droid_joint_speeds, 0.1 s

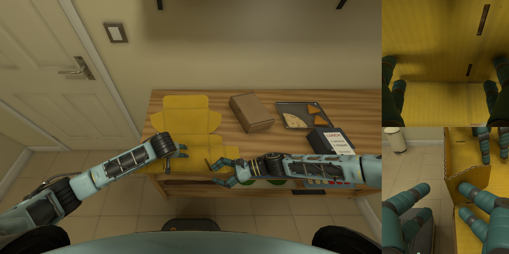R joints 65 61 -121 103 -6 30 135, 322 -105 894, -1 89 -45, 100 1 -1, 34, tips 19 -26 131, 19 24 131, -19 26 131, -19 -26 131. L joints 26 29 -61 109 18 -86 -28, 427 85 881, 36 0 -93, -1 100 0, 112, tips 18 67 131, 19 -68 130, -19 -63 132, -19 62 132. Torso joints 812. Base. Head 0 54. Camera 122 -3 1502, 58 0 -81, 0 -100 0

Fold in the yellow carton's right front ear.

[-0.05, -0.06, 0.03, -0.02, 0.03, -0.01, -0.03, 0.66, 0.000, 0.000, 0.000, 0.000, 0.010, 0.001, 0.000, 0.000, 0.000, 0.000, 0.000, 0.000, 0.00, -0.01, 0.00, 0.00, 0.00, -0.01, 0.00, 0.07, 0.000, 0.000, 0.000, 0.000, 0.002, 0.010, 0.000, 0.000, 0.000, 0.000, 0.000, 0.000, 0.000, 0.000, 0.000, 0.00, 0.00, 0.00]
